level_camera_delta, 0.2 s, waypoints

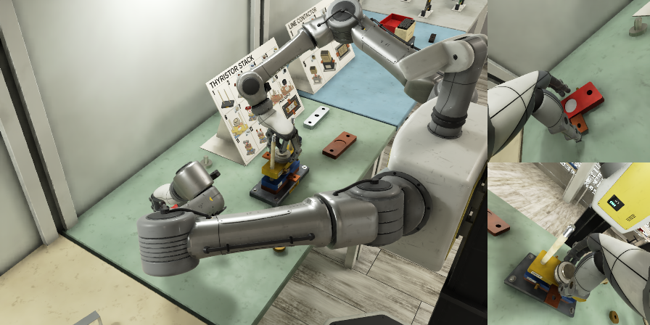R 116 865 1149, 0 100 0, 83 0 -56, 49, tips 13 17 134, 27 82 135, 7 84 136, -11 47 60. L -199 952 964, 0 100 0, 79 0 -61, 89, tips 10 -1 136, 26 -107 136, 7 -106 136, -11 -44 70. Base. Camera 987, 0 62 79, 100 0 0

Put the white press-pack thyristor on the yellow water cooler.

R500470500500499500509t499494499i500508500m500507500r500499503 L501519500500500500509t499508498i500499499m500499499r500500502 B500500500
